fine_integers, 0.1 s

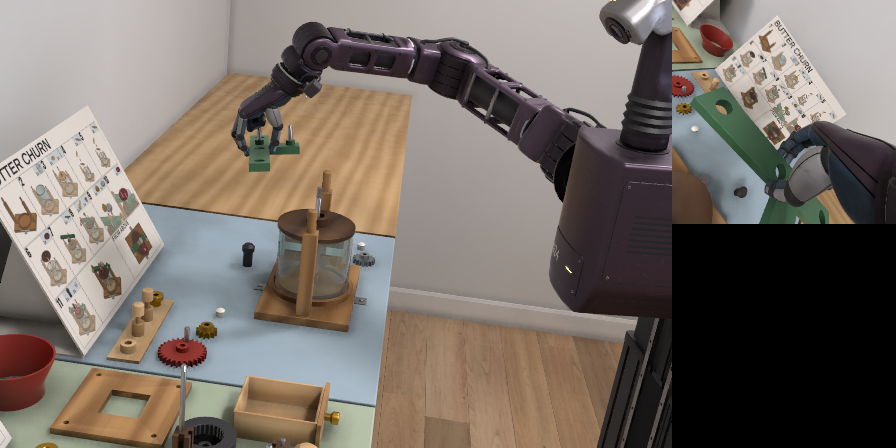R 558 -363 252, -9 -11 -99, 99 3 -10, 28, tips 13 19 105, 20 60 105, 6 60 106, -9 35 47, -18 35 43. Base. Camera 538 1062 710, -8 -92 -38, -99 5 10
55788,-36347,25204,21660,22526,-2221,2810,1323,1903,10463,2042,5964,10535,595,5982,10562,-874,3544,4686,-1829,3525,4255,0,0,0

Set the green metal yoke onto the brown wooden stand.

55825,-36219,25348,21652,22527,-2263,1318,1595,4883,9361,1794,4427,10033,451,4439,9919,-892,3563,4662,-1774,3452,4314,1990,5321,-829
